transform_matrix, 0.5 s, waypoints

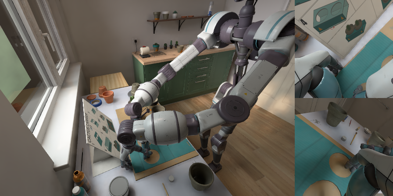R 756 112 31, 6 -4 -100, -3 100 -4, 119, tips 21 -14 152, 30 130 154, 6 130 154. L 807 208 64, -57 12 -81, -79 18 58, 119, tips 21 14 152, 29 -132 153, 6 -131 154. Base. Camera 886 656 760, -26 -80 -55, -94 34 -5
right matrix: -0.998 -0.028 0.061 0.756 -0.031 0.999 -0.043 0.112 -0.059 -0.044 -0.997 0.031; gripper: 0.119; thumb: 0.021 -0.014 0.152; index: 0.030 0.130 0.154; middle: 0.006 0.130 0.154
left matrix: -0.210 -0.794 -0.570 0.807 -0.978 0.175 0.117 0.208 0.007 0.582 -0.813 0.064; gripper: 0.119; thumb: 0.021 0.014 0.152; index: 0.029 -0.132 0.153; middle: 0.006 -0.131 0.154
base: 0.000 0.000 0.000

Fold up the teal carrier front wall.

right matrix: -0.998 -0.013 0.060 0.758 -0.017 0.997 -0.070 0.110 -0.059 -0.071 -0.996 0.026; middle: 0.001 0.129 0.156
left matrix: -0.218 -0.741 -0.635 0.801 -0.976 0.183 0.122 0.208 0.025 0.646 -0.763 0.086; gripper: 0.111; index: 0.030 -0.126 0.155; middle: 0.006 -0.130 0.154
base: 0.000 0.000 -0.001
